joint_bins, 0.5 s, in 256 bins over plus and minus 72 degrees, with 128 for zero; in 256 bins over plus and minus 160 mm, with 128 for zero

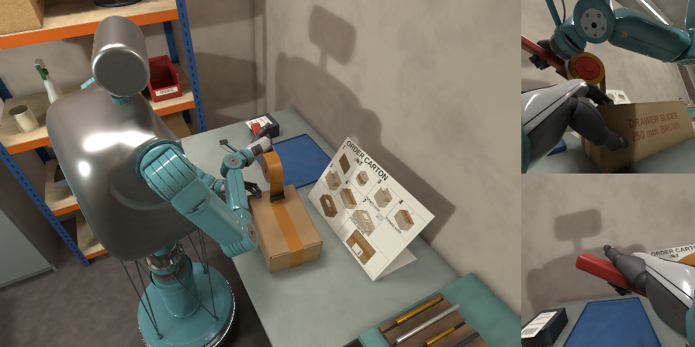R joints 24 18 -60 107 132 53 -54, 504 11 1005, 64 63 -44, 76 -49 41, 0, tips 65 96 79, 22 40 77, 5 42 69. L joints 23 14 -75 67 22 40 34, 336 -119 861, 11 -93 -36, -58 23 -78, 75, tips 15 -2 124, 22 -91 125, 4 -94 125. Torso joints 383. Base. Camera -110 -788 1795, 43 58 -70, 79 -61 -2

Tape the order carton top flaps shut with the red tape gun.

138 106 122 97 132 132 115 0 128 128 128 128 128 128 128 128 128 128 128 128 128 128 128 128 160 128 128 128 128 128 128 128 129 128 128 128 128 128
